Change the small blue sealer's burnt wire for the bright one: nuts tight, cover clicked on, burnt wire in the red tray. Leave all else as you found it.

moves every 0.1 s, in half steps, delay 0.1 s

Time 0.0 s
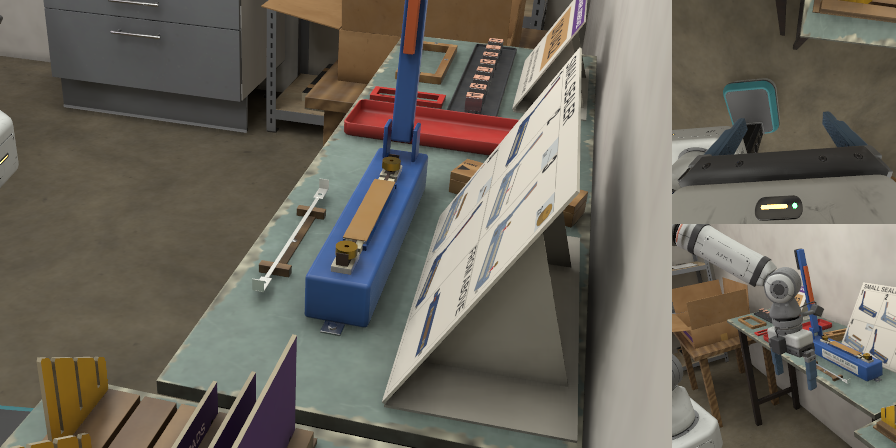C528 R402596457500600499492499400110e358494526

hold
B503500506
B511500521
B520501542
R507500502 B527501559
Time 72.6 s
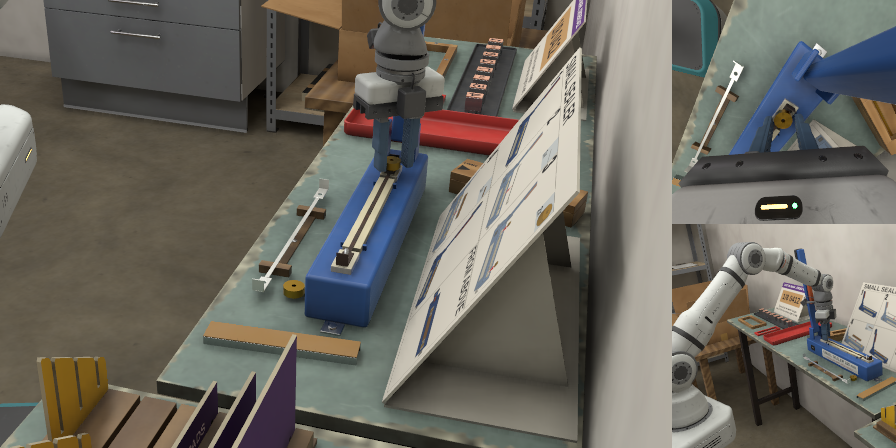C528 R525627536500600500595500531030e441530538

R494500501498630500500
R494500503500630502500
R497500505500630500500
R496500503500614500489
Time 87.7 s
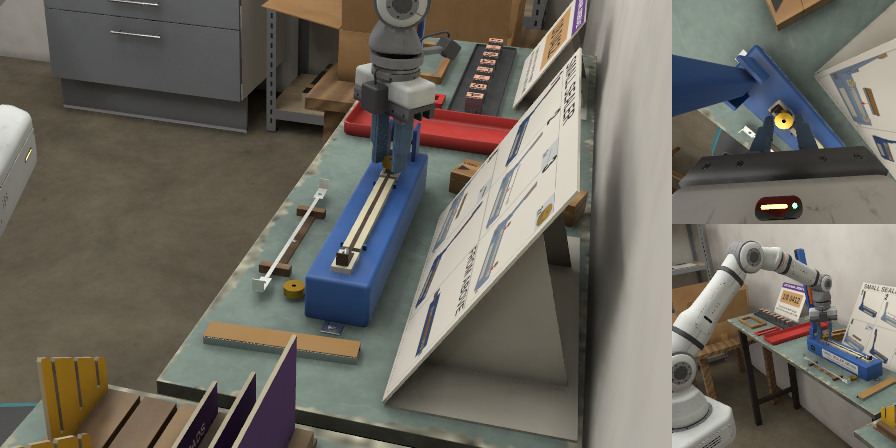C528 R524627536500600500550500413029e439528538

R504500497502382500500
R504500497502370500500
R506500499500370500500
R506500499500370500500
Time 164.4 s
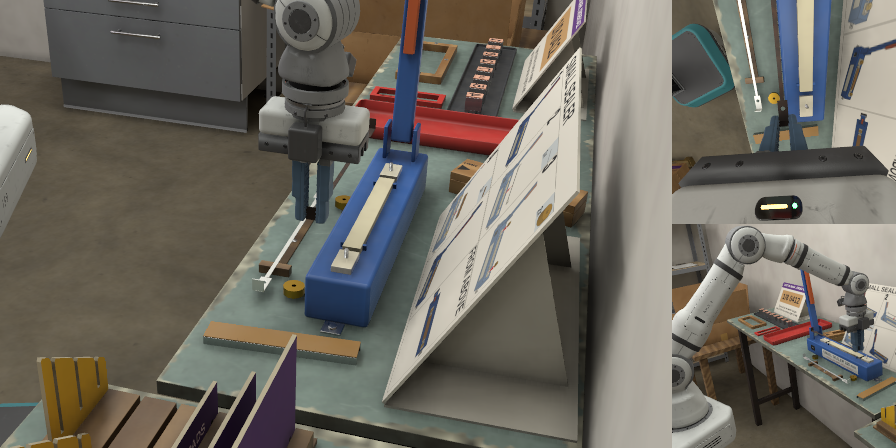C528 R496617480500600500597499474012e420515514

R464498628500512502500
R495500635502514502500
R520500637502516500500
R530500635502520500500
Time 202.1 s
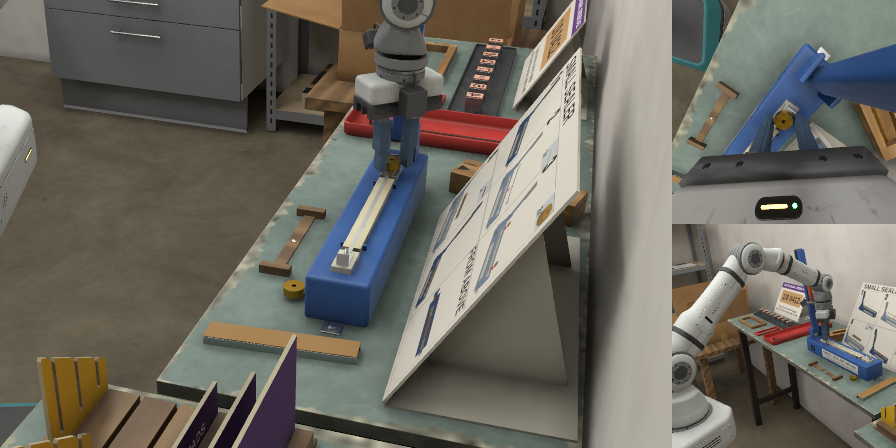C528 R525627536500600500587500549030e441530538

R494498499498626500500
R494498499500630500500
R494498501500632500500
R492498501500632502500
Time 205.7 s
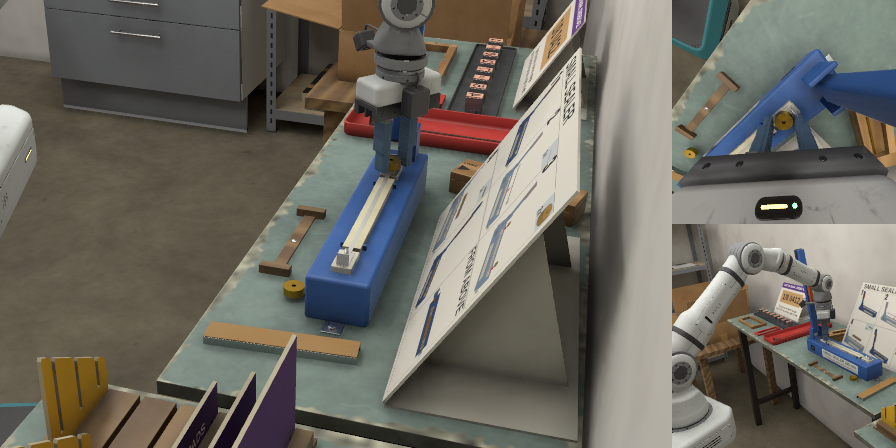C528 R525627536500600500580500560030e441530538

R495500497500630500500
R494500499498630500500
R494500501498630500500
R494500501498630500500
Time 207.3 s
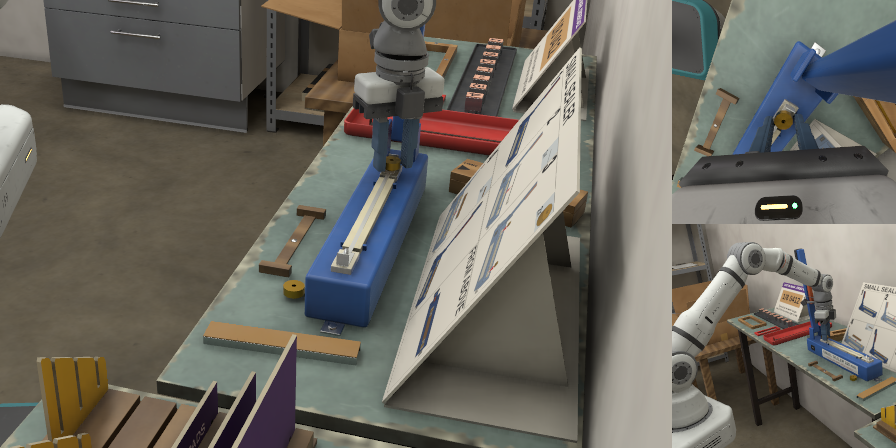C528 R525627536500600500589500545030e441530538

R496500499500618500500
R494500499500630500500
R494500501500630500500
R494498501498630500500
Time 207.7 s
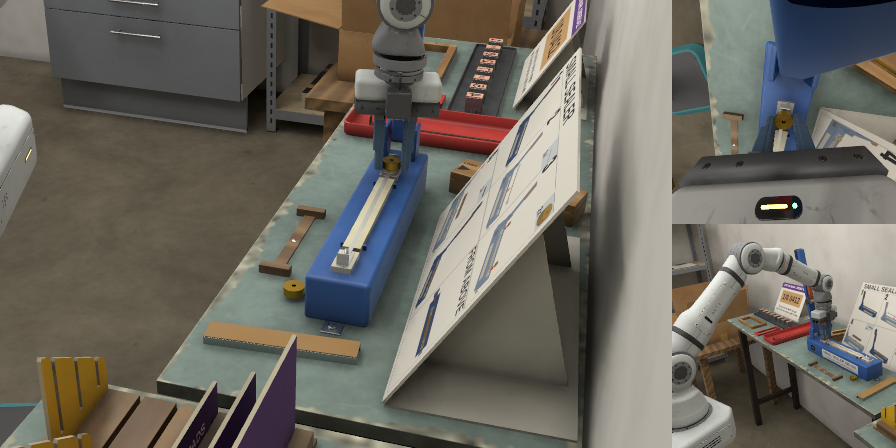C528 R525627536500600500599500488025e440530538

R494498503498630502500
R494500503500614502510
R496500501500532500505
R500498498500440500500
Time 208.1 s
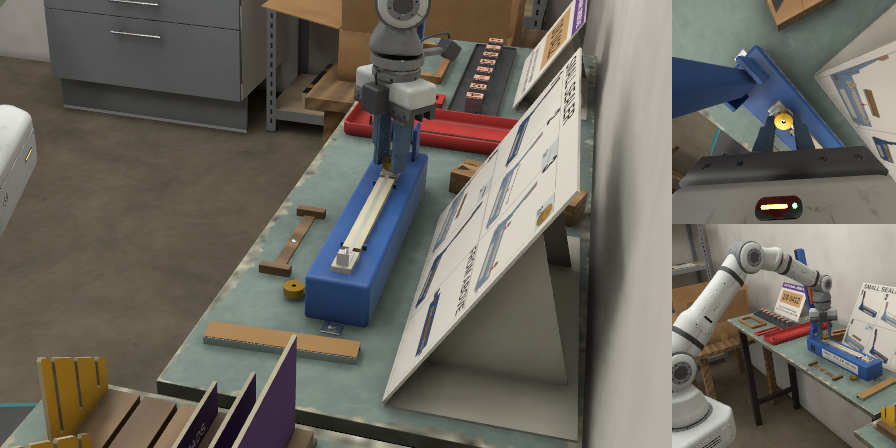C528 R524627536500600500556500417027e440529538

R504498497500384500500
R506500497502370500500
R506500497502368500500
R506500499500370500500
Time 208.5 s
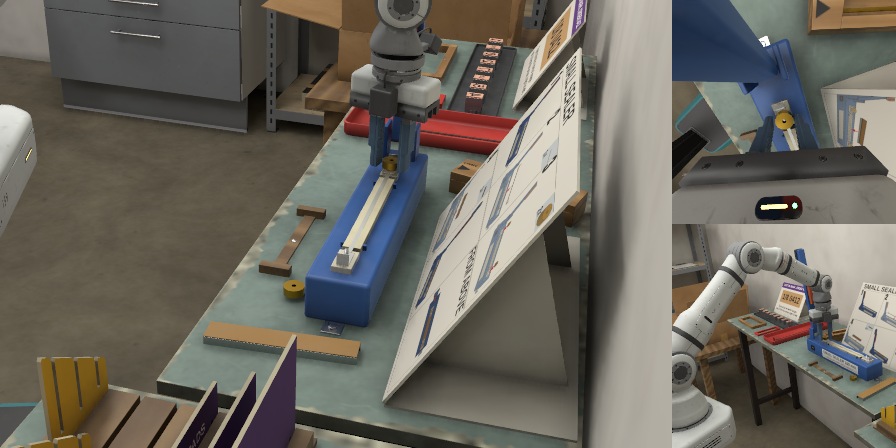C528 R524627536500600500592500461030e440529538

R504500501500370500500
R505500503500386500490
R500498500500468500500
R498500498500562500500
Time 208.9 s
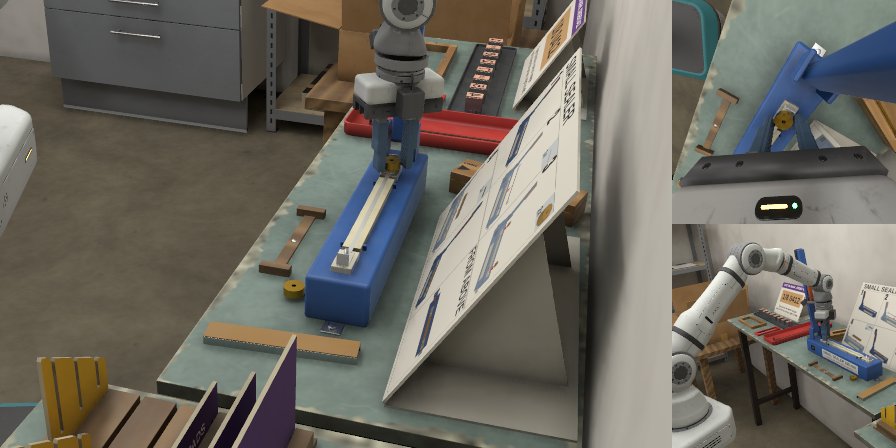C528 R525627536500600500589500545030e441530538

R494500499500618500500
R494500499500630500500
R494500501498630500500
R494500501498630500500
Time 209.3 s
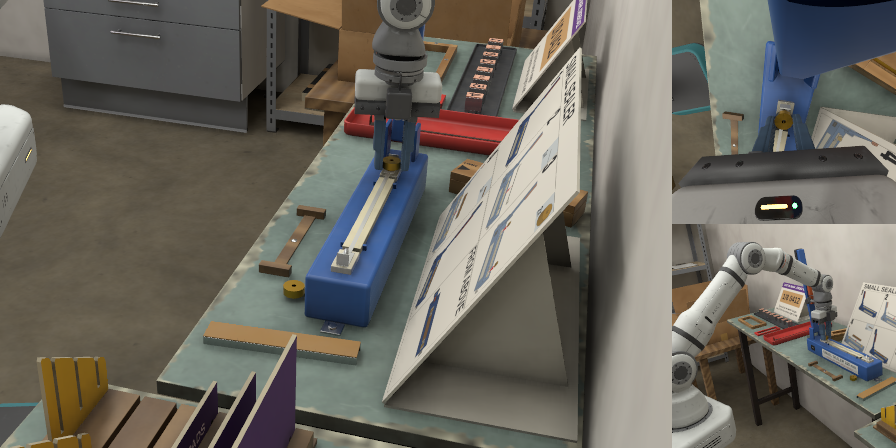C528 R524627536500600500599500488024e440530538

R494500503498630500500
R494500503500614500510
R496500501500532500505
R500500498500440500500
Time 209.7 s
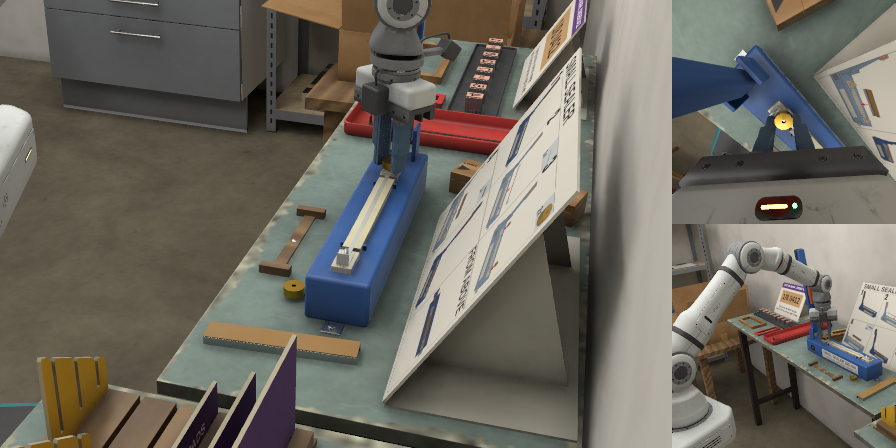C528 R524627536500600500555500417024e440529538

R504498497500382500500
R506498497500370500500
R506498499502370500500
R504500499502370500500
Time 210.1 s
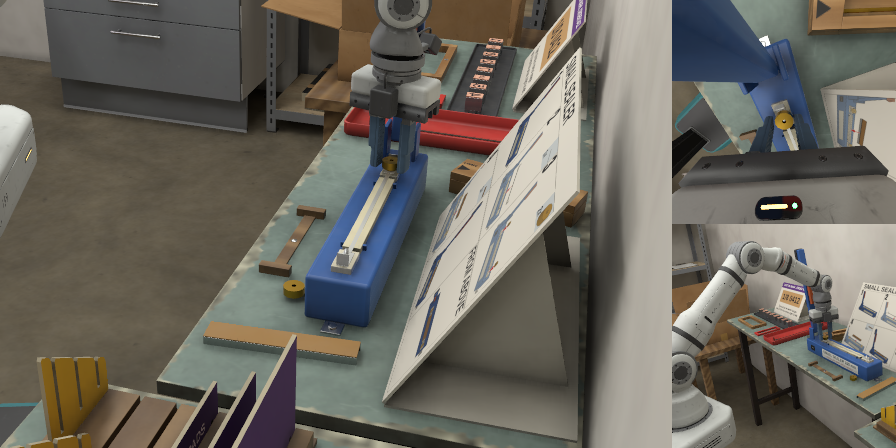C528 R524627536500600500596500472029e440529538

R504500499500370500500
R504500501500376500500
R504498501500418500500
hold
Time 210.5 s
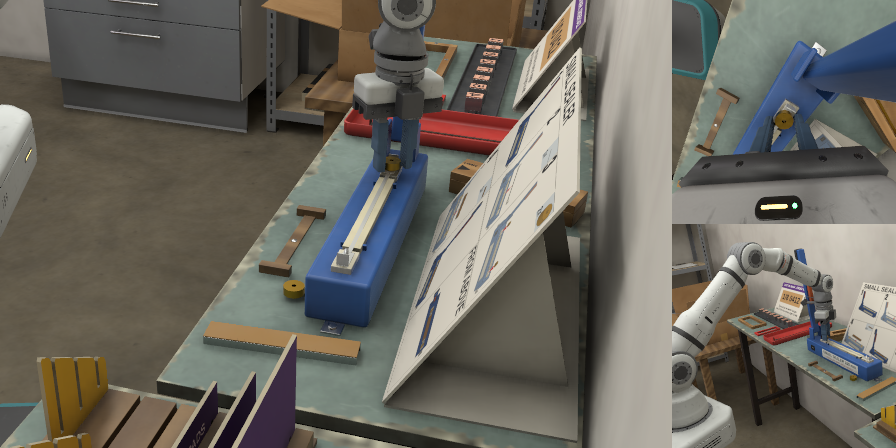C528 R525627536500600500589500547029e441530538

hold
hold
R498500500500538500490
R496500499500576500500
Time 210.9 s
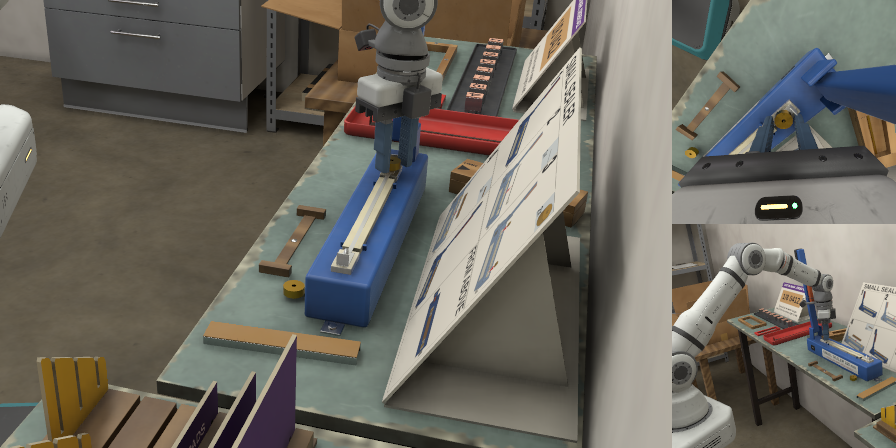C528 R525627536500600500581500558029e441530538

R494500499500598500500
R496500499500600500500
R494500499500600500500
R494500501498600500500
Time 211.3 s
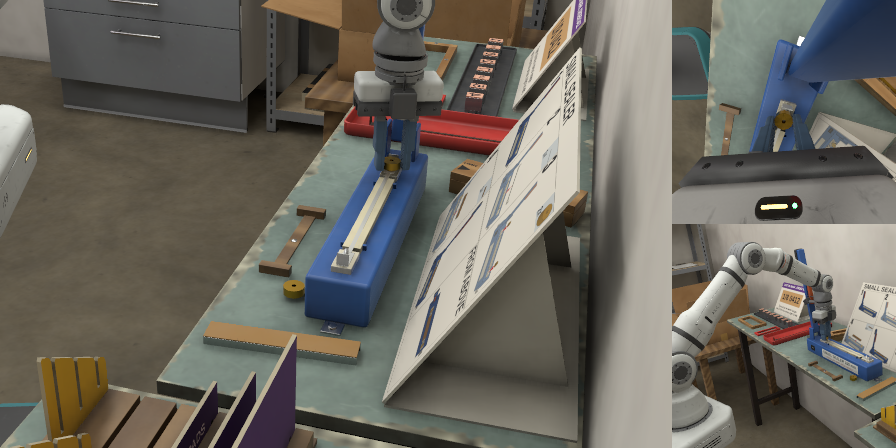C528 R525627536500600500600500505024e440530538

R494500501498598500500
R494500501498586502510
R496500501500524502505
R500500498500454500500
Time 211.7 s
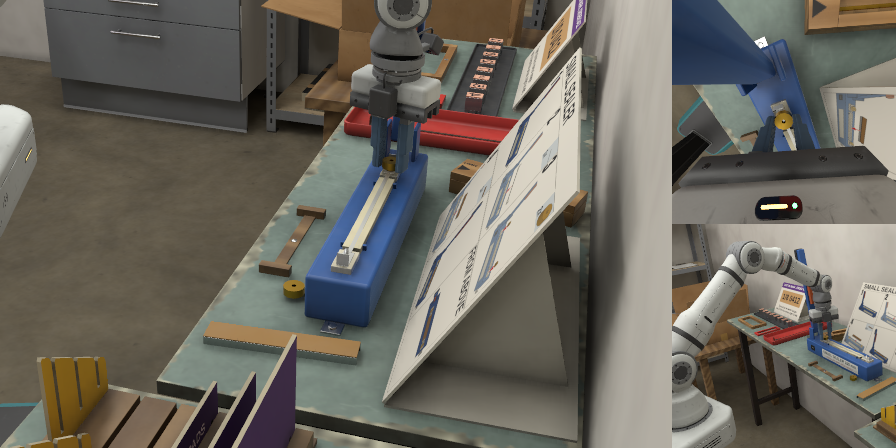C528 R524627536500600500579500439030e440529538

R504498499502410500500
R504498499502400500500
R504500499500400500500
R504500499500400498500
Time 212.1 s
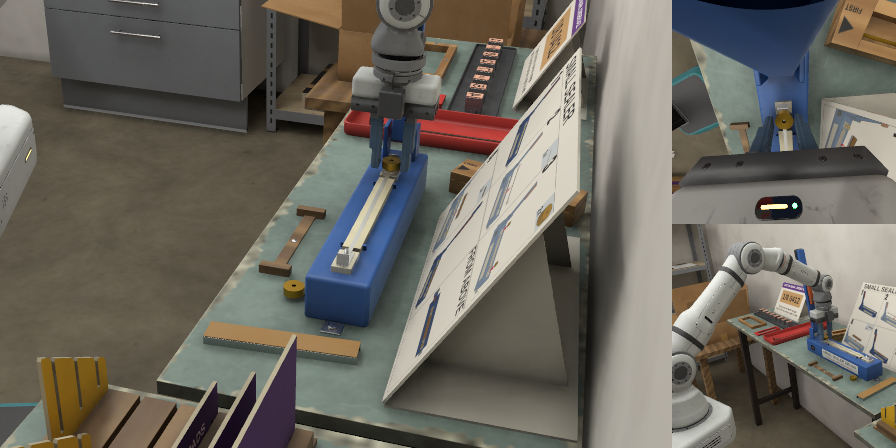C528 R524627536500600500599500485029e440530538

R504500501500400500500
R502498502500412500490
R500500500500476500500
R498500500500548500500
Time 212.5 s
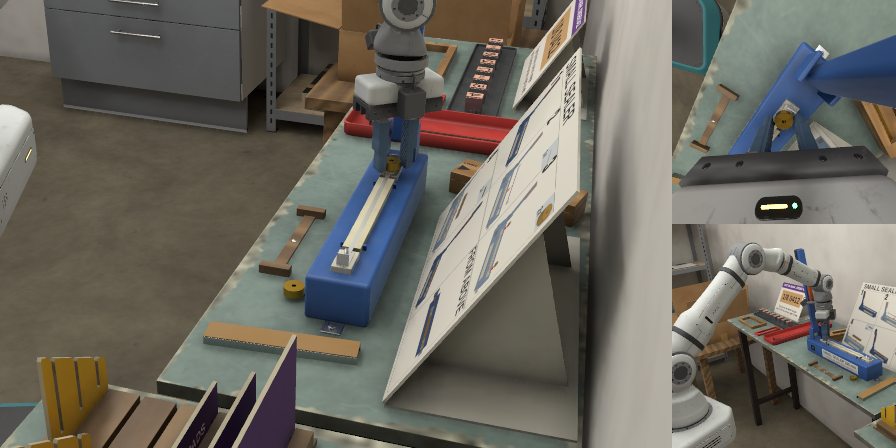C528 R525627536500600500587500549029e441530538

R496500499500590500500
R496500499500600500500
R494500499500600500500
R494500499500600500500
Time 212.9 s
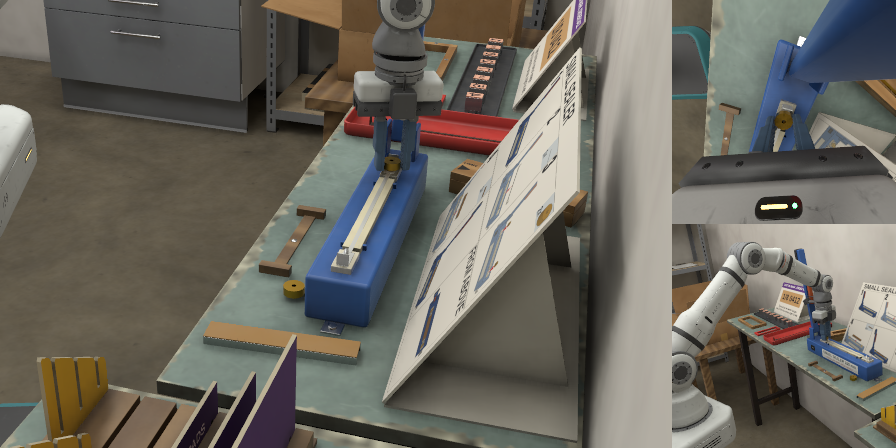C528 R525627536500600500600500506024e440530538

R494500501498600502500
R494500501498588502510
R496500501500524502505
R500500498500452500500
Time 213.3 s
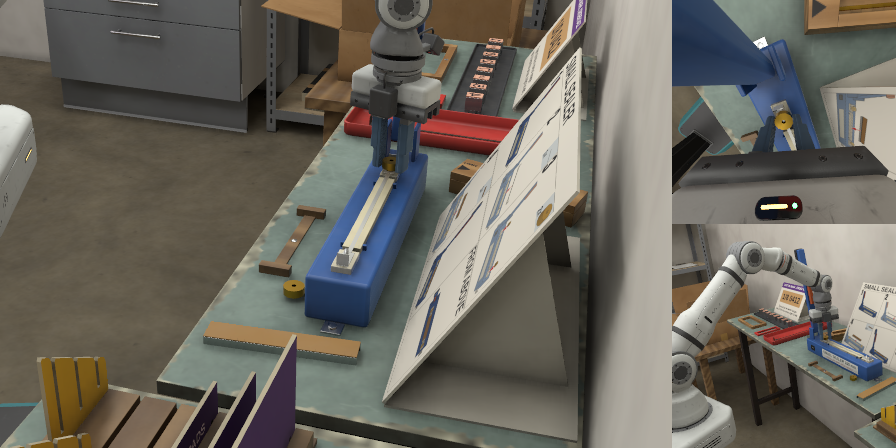C528 R524627536500600500582500443024e440529538

R504498497500410500500
R504498499500400500500
R504500501502400500500
R504500501502400500500
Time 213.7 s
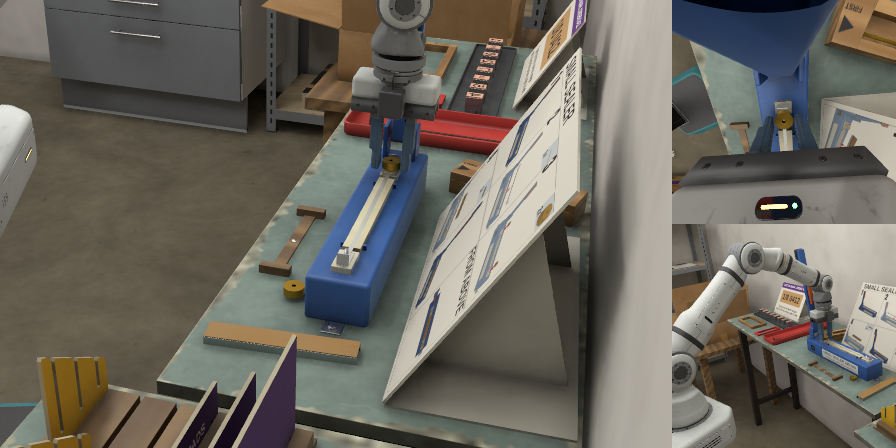C528 R524627536500600500599500485029e440530538

R504500499500400500500
R502498500500412498490
R500498500500476498500
R498498500500548500500
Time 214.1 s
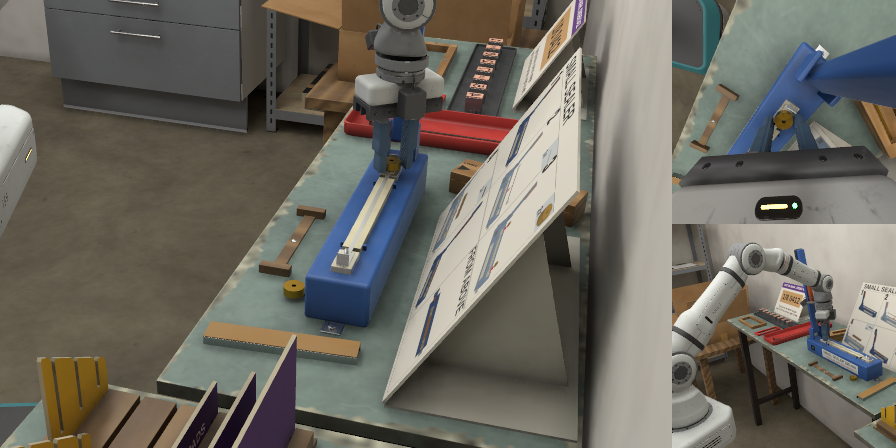C528 R525627536500600500587500549029e441530538

R496500499500590500500
R496500499500600500500
R494500499500600502500
R494500499500600502500
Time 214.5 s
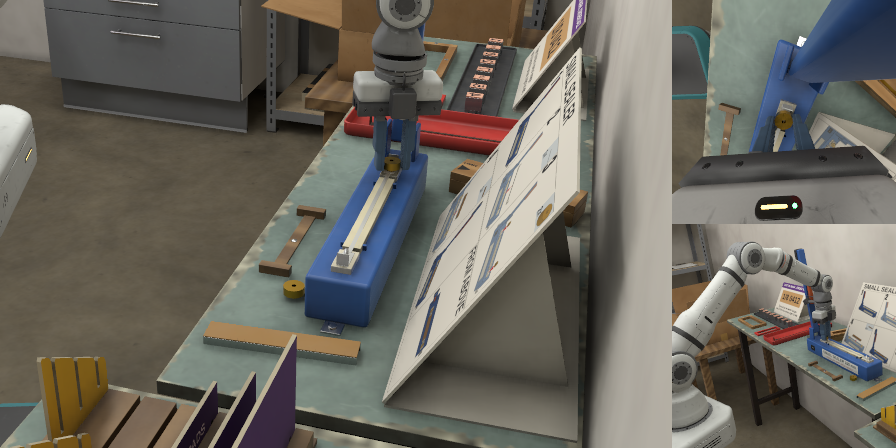C528 R525627536501600500600499506024e440529538

R494500501498600502500
R494500501498588502510
R496500501500524502506
R498500498500452500500
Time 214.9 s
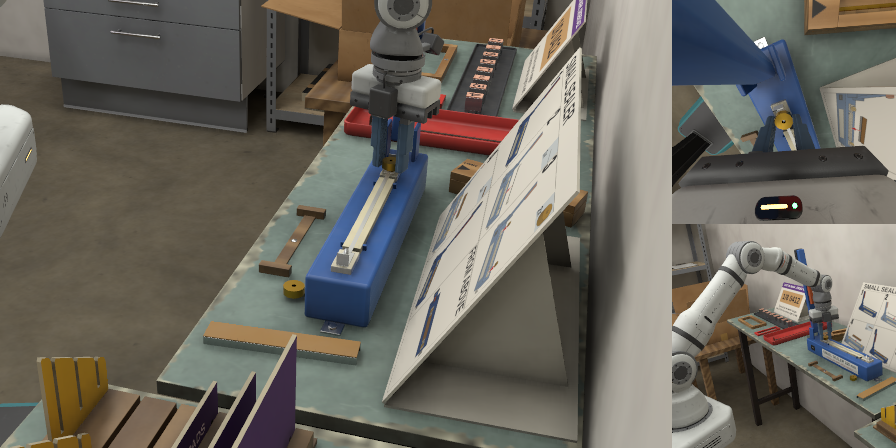C528 R524627536500600500582500443024e440529538

R502500498500410500500
R504500499500400500500
R506500499500400500500
R504498499500400500500
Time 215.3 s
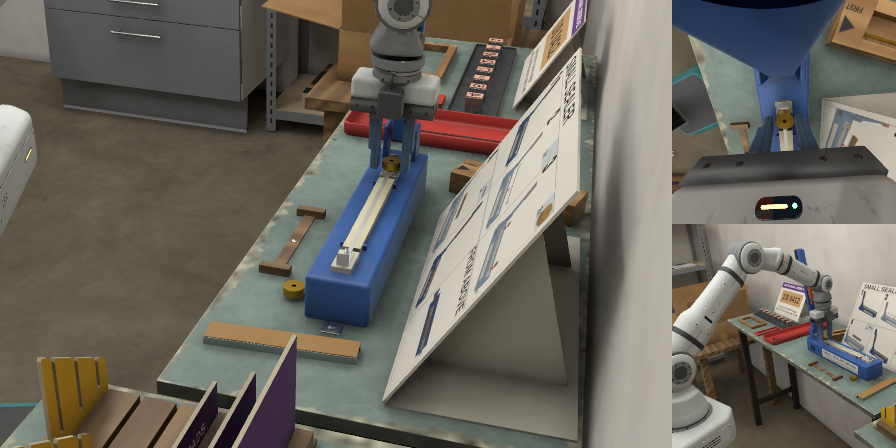C528 R524627536500600500599500485030e440529538

R504498501500400500500
R503500504502406500500
R502500502502438500500
hold
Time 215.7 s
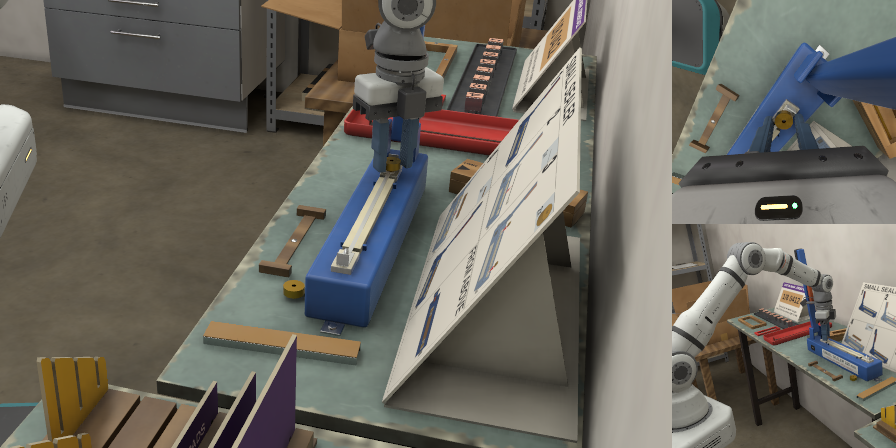C528 R525627536500600500587500550030e441530538

hold
hold
R498500502500524500500
R496500503498544500500
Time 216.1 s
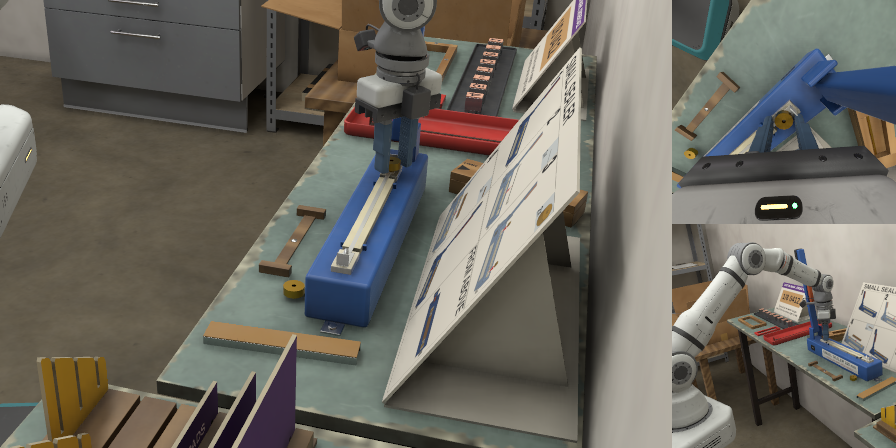C528 R525627536500600500580500559030e441530538

R496500503498542500500
R498500500500524500469
hold
R500498500
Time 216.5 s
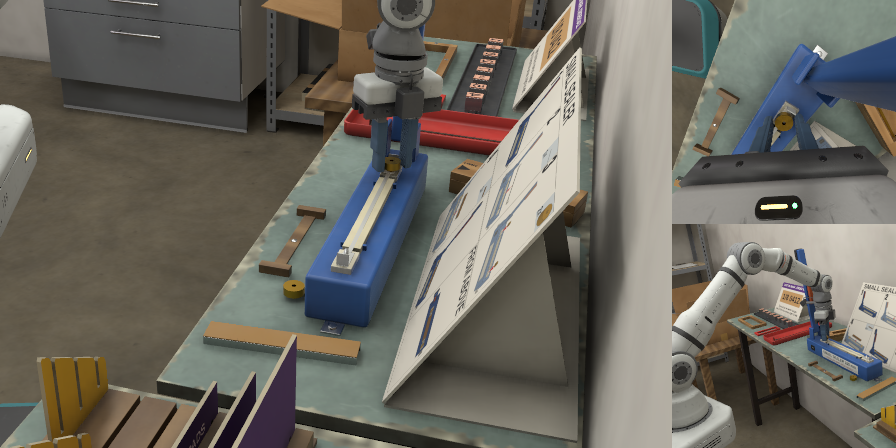C528 R525627536500600500592500539030e441530538

hold
R498498500500502500500
R498498500500512500500
R498498500500524500500
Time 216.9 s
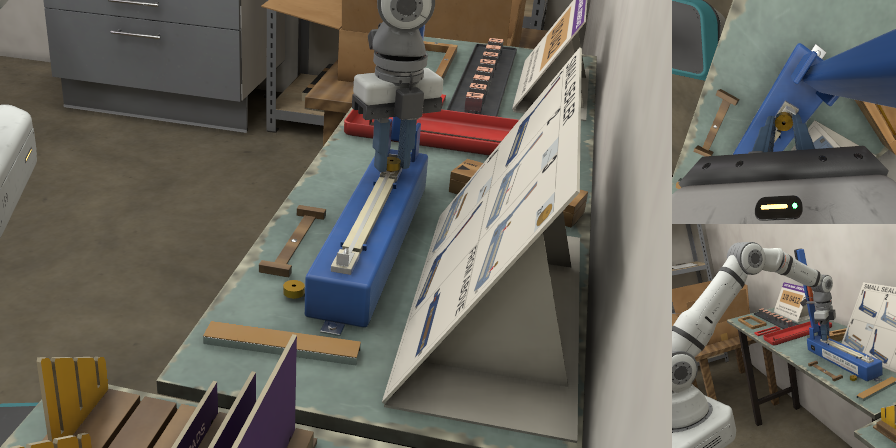C528 R525627536500600500593500537024e441530538

R498498500500526500500
R498498500500522500500
R498498500500512500500
hold
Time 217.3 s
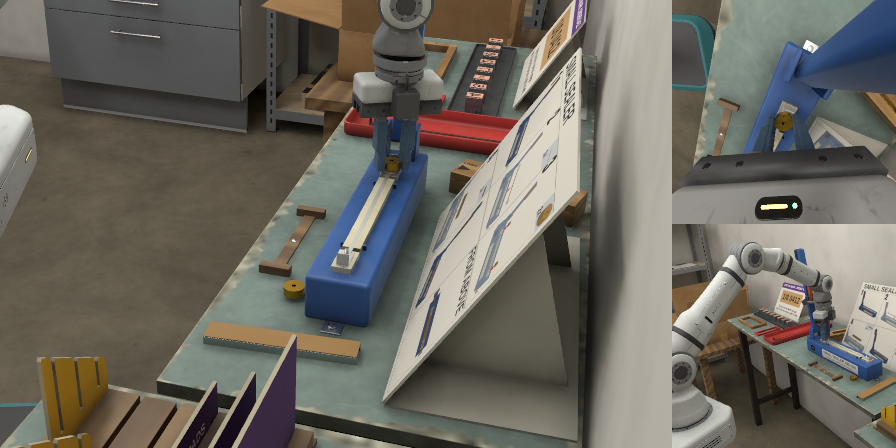C528 R525627536500600500597500523024e440530538

hold
R498498500500508500500
R498498500500518500500
R498498500498540500500
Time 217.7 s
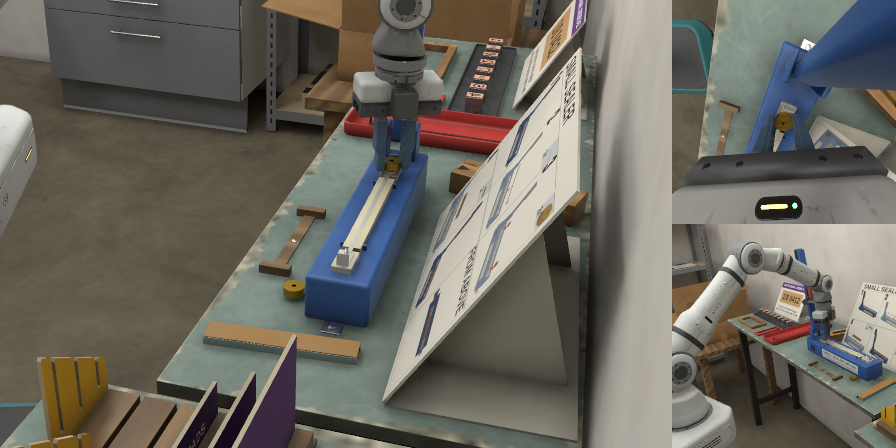C528 R525627536500600500598500517024e440530538

R498498500498556500500
R498498500500558500500
R498498500500548500500
R498498500500534500500
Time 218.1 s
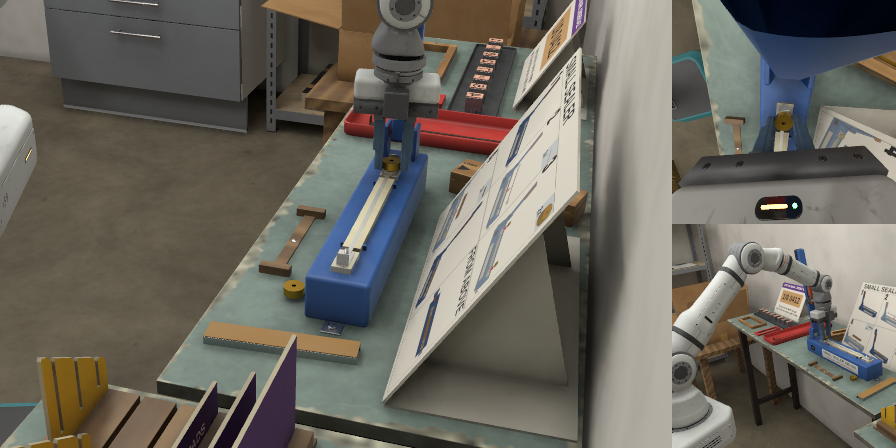C528 R525627536500600500599500487024e440530538

R498498500500524500500
R498498500500514502500
hold
hold
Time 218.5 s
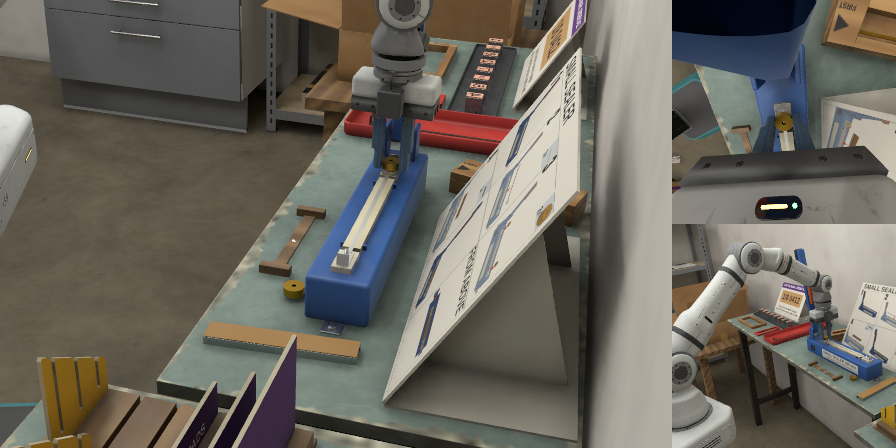C528 R524627536500600500595500470024e440530538

R498498500500502500500
hold
R498498500500502500510
R498498500500502500509
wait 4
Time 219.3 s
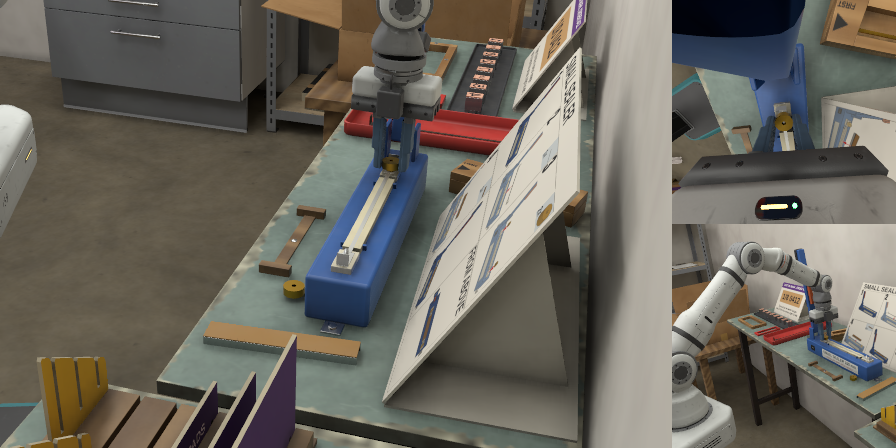C528 R524627536500600500595500469030e440529538

hold
hold
R500488498500500500503
R500468498
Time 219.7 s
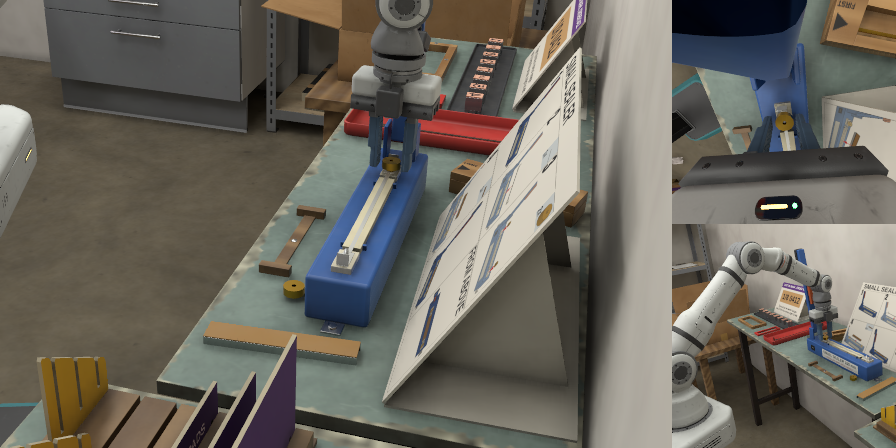C528 R524627536500600500595500469033e440529538

R491456485500512500500
R479458461500532500500
R463474429500554500500
R448486403500574500500
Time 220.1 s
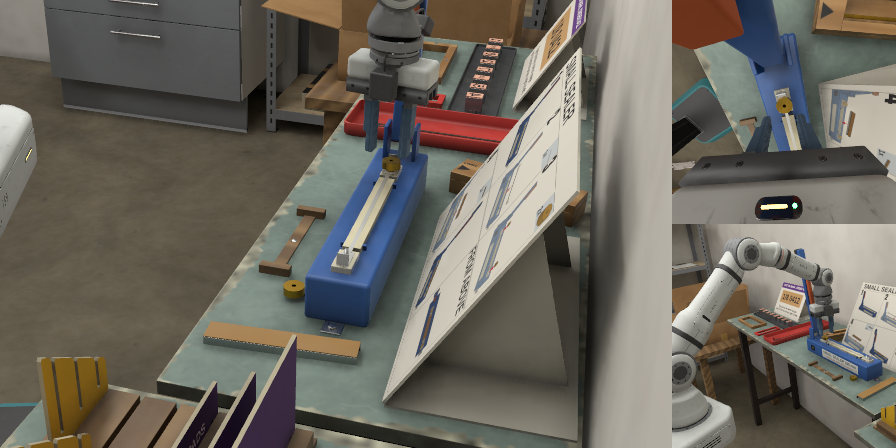C528 R522620531500600500590500456036e437526537

R440496389500586500500
R437498383500592500500
R437500383500592502500
R437500383498592502500
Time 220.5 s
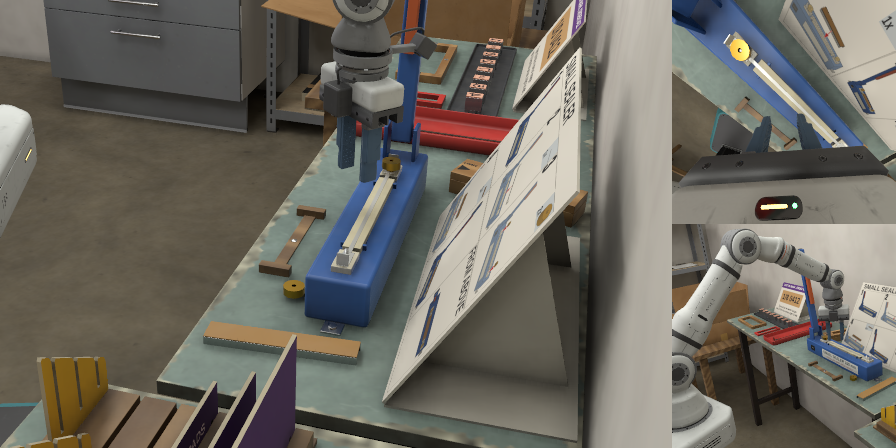C528 R510619509501600500550500413036e430519528

R439506385498590502500
R442514392498586500500
R452530411500570500500
R467548439500548500500
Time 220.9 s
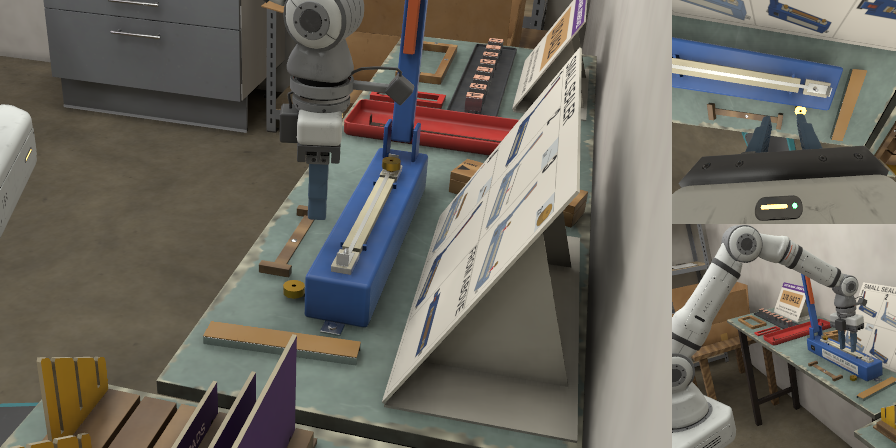C528 R497622485500600500487500401036e423517515

R482556467500528502500
R493548485
R497532496
hold
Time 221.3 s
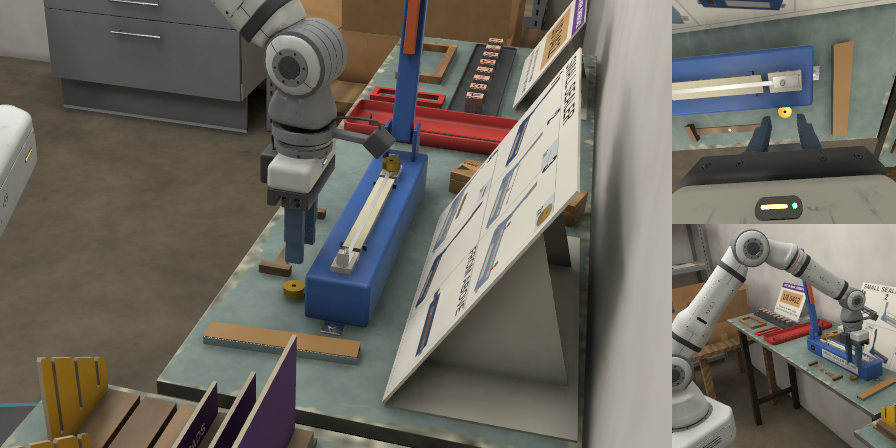C528 R495631481500600501474501403036e425520512

hold
hold
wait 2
R498526500500506500497
R498552498500512500500
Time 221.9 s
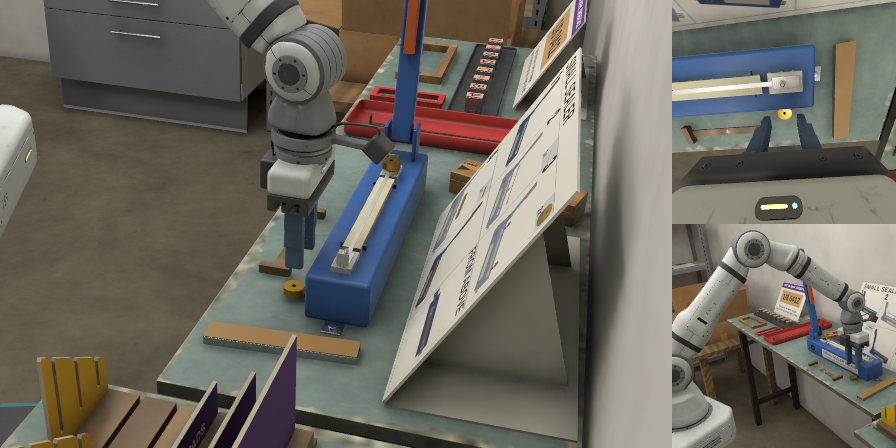C528 R495632481500600500474500403036e426520512

R498564498500510500500
R500550498
R498530500
R500514500
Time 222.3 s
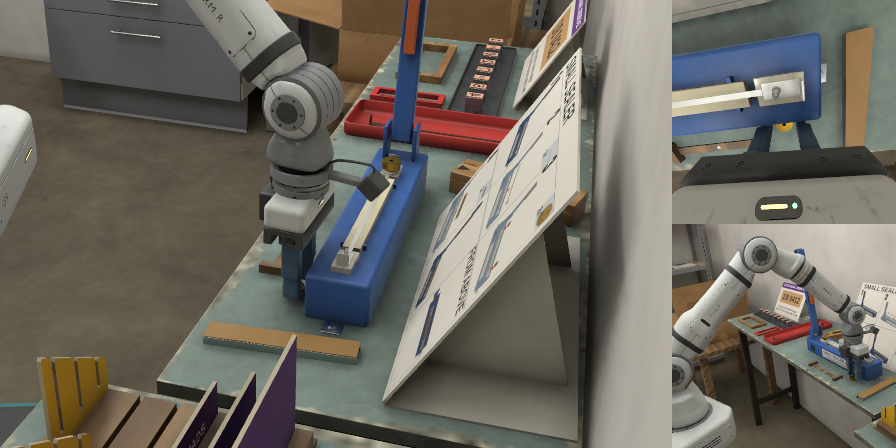C528 R495643480500600501469500405033e429525510

R500504500
hold
R500500500500502500483
hold
hold
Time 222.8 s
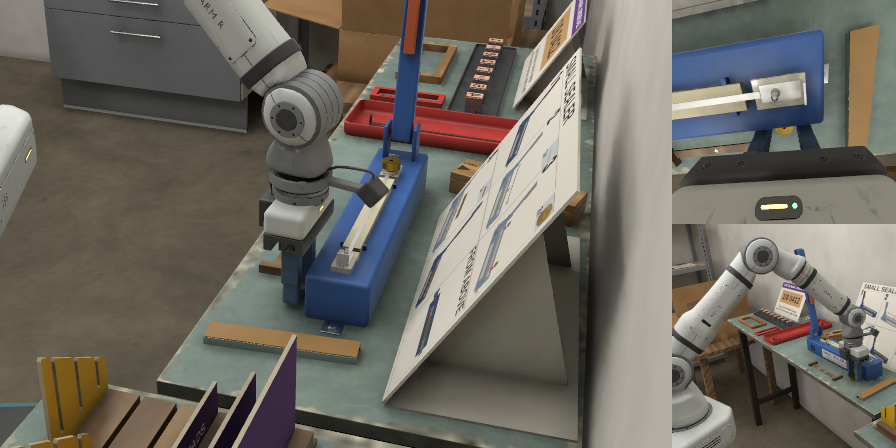C528 R495644480500600500469500405033e430526509

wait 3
R500498500500500500491
hold
hold
R500500500
R500496500
R500468500
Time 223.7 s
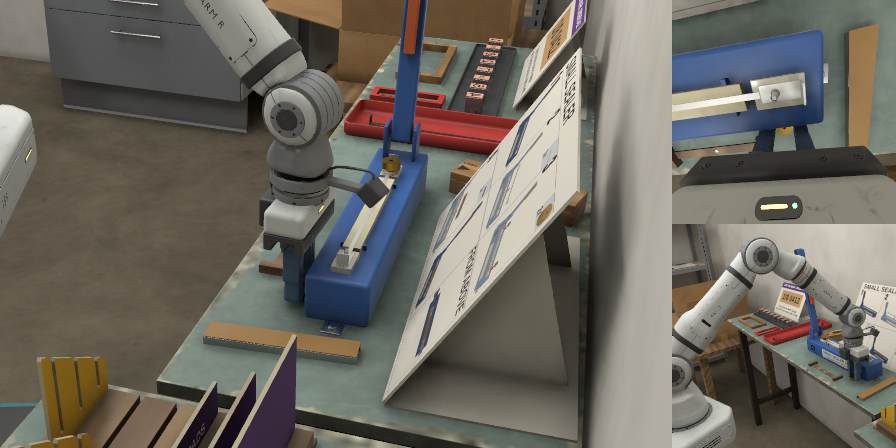C528 R495644481500600501468500405024e430526509

R500436500
R500408500500498500500
R500400500500492500500
R504408499500476500500
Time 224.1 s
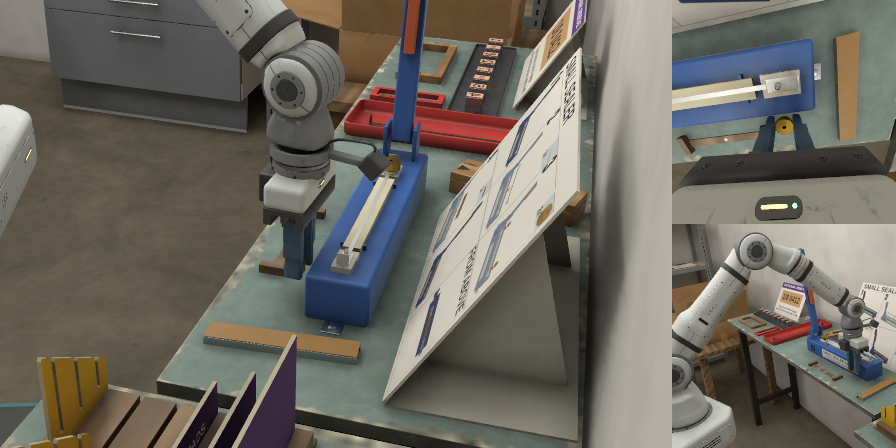C528 R495634481500600500469500405024e426521511

R508426499500454500500
R513452496500426500500
R517472495500404500500
R519488495500390500500
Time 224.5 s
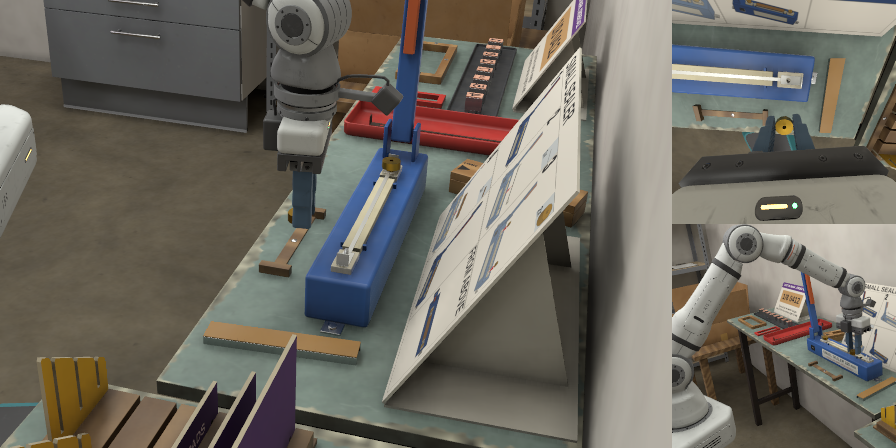C528 R496618480500600500498500400024e421516514

R522496496500384500500
R522500496500384498500
R521500494502384498500
R519500495502382500500
